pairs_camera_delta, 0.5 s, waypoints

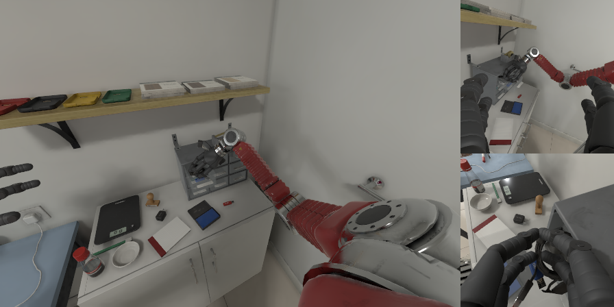R -155 78 711, -73 58 35, -9 -59 80, 0, tips 18 -2 147, 18 8 148, -18 11 148, -18 -9 147. L -362 60 274, 75 -24 62, 66 19 -73, 126, tips 18 74 147, 18 -74 147, -18 -74 147, -18 74 147. Camera 673, 0 -84 -55

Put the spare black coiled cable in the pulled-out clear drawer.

R: position x=+6 y=-36 z=-27 rotation rx=+1.6 ry=-4.7 rz=-0.8 grip=+16 thumb thumb_x=+0 thumb_y=-14 thumb_z=+0 index index_x=+0 index_y=+8 index_z=-1 middle middle_x=+0 middle_y=+6 middle_z=-2 ring ring_x=+0 ring_y=-8 ring_z=+0 | L: position x=+0 y=+0 z=+0
